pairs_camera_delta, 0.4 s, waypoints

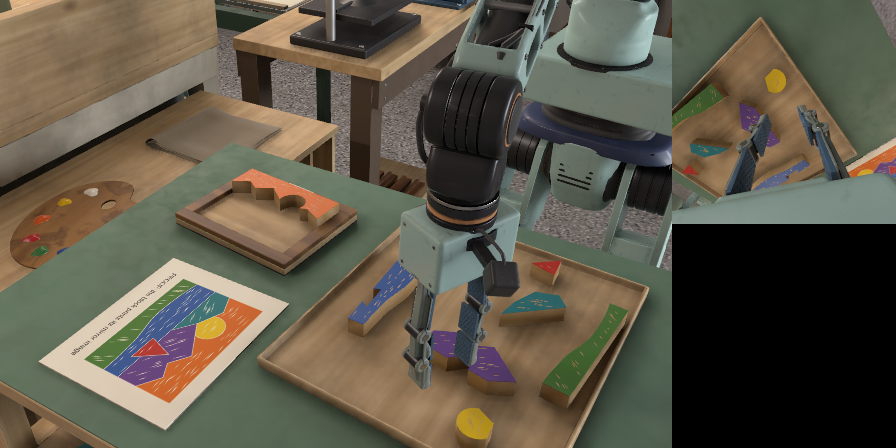R 114 138 729, 0 82 57, -85 30 -44, 50. Base. Camera 601, 0 -83 -56

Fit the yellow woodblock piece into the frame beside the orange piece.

position x=+25 y=+42 z=-30 rotation rx=-0.5 ry=+1.8 rz=+1.2
